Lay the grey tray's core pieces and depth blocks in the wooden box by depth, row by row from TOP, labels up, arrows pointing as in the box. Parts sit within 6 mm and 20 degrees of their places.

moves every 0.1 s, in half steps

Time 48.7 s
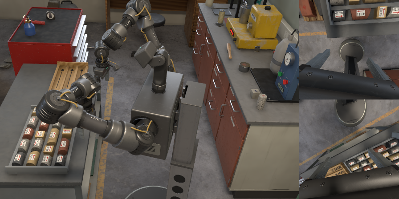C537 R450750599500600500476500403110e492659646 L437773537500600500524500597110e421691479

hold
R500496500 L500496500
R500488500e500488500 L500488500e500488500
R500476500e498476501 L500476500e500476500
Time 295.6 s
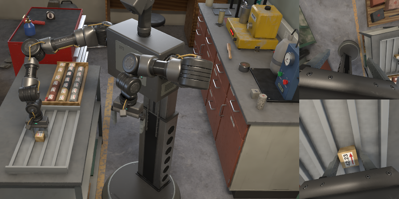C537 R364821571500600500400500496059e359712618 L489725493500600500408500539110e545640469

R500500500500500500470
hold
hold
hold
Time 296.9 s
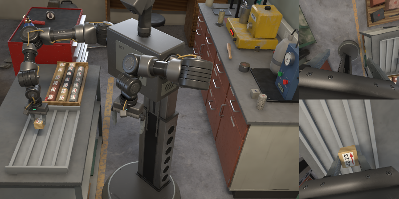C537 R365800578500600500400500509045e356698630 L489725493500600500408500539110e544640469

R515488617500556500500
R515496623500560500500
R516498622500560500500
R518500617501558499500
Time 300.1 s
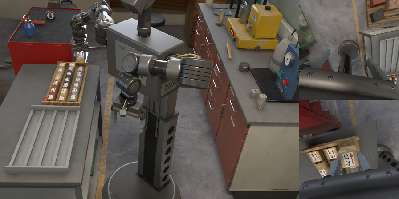C537 R389804755500600500600500504045e434699731 L489725494500600500408500539110e544640469

hold
hold
R500510500
R500522500
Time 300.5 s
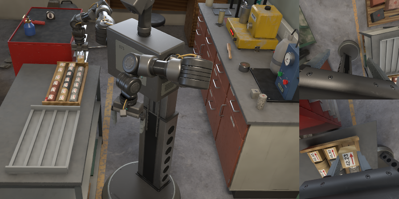C537 R389804755500600500600500504045e434699731 L489725493500600500408500539110e544640469

R499530499
R499532499
R500532500
R501532499
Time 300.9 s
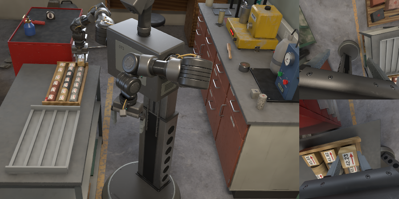C537 R389810755500600500600500504045e432704730 L489725494500600500408500539110e544640469

R501532499
R500530500
R499526499
R499522499
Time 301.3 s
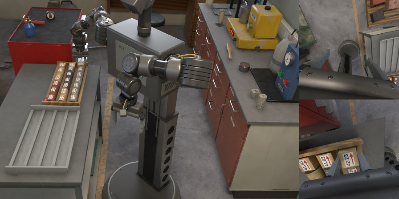C537 R389817755500600500600500504045e430709729 L489725494500600500408500539110e544640469

R501518499e500524497
R501514499e503524497
R503512500e507518496
R500508500e504512496
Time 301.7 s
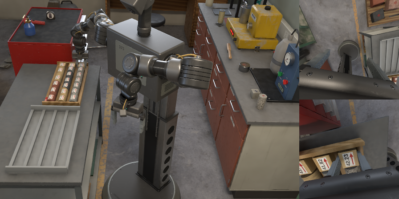C537 R389820755500600500600500504045e430713728 L489725494500600500408500539110e545640469

hold
hold
hold
R500502500499500501513
hold
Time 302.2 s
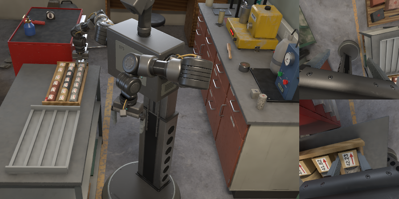C537 R389821755500600500600500504045e431714728 L489725493500600500408500539110e545640469

hold
hold
hold
R500500500
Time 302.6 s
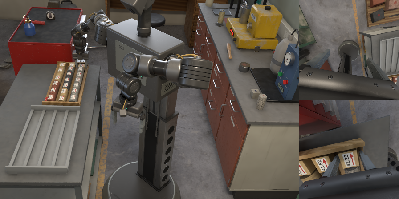C537 R389821755499600500600501504058e431714728 L489725494500600500408500539110e545640469

hold
hold
R500480500
R500460500500500497500
R501438501
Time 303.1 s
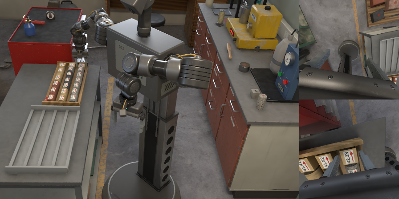C537 R389816755500600500600500504058e432711729 L489725494500600500408500539110e545640469

R500428497
R497418494
R489416486
R468426465
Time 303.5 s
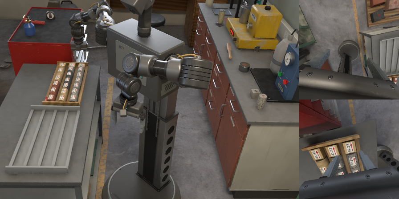C537 R388800753500600500600500504058e435699731 L489725494500600500408500539110e544640469

R448442442e483474500
R437468430
R437488433
R449498446
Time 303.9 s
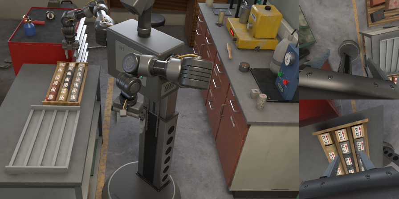C537 R376794740501600500600499504058e429696730 L489725493500600500408500539110e545641469

R465500462
R482500479
hold
R501500499
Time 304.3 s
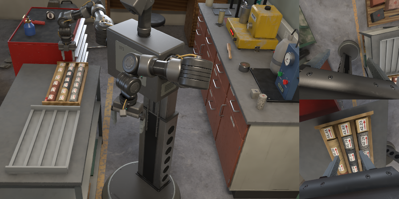C537 R372794736501600500600499504058e425696729 L489725493500600500408500539110e545641469

hold
hold
hold
hold
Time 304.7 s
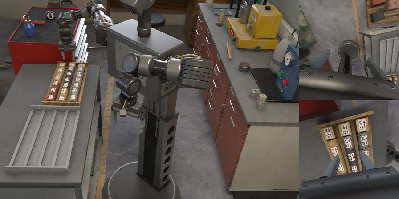C537 R372794736501600500600499504058e426696729 L489725494500600500408500539110e545641469

hold
hold
hold
hold
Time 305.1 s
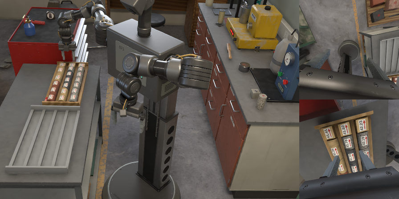C537 R372794736501600500600499504058e426696729 L489725494500600500408500539110e545641469

done
